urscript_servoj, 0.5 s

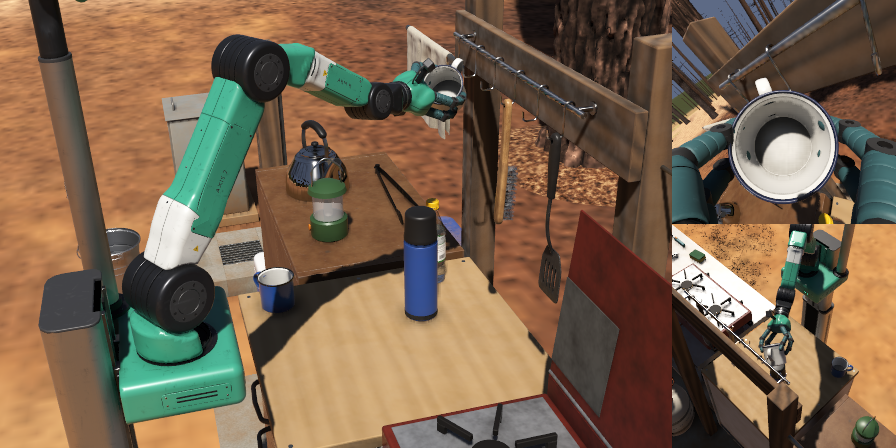R joints -31 28 94 -10 -23 130, 684 391 519, 81 56 -17, 41 -75 -51, 70, tips 19 -45 146, 18 42 146, -18 43 147, -18 -44 146. Torso joints 977. Camera 89 -1239 1072, 18 88 -45, 97 -23 -5
servoj([-0.5361, 0.4901, 1.6477, -0.1814, -0.4006, 2.2725])
rq_move(113)
set_thumb([0.019, -0.045, 0.146])
set_index([0.018, 0.042, 0.146])
set_middle([-0.018, 0.043, 0.147])
set_ring([-0.018, -0.044, 0.146])
set_torso([0.977])

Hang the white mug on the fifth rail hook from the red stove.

servoj([-0.4616, 0.5797, 1.6189, -0.4152, -0.5684, 2.3742])
rq_move(143)
set_thumb([0.018, -0.030, 0.145])
set_index([0.018, 0.015, 0.141])
set_middle([-0.018, 0.016, 0.142])
set_ring([-0.018, -0.018, 0.142])
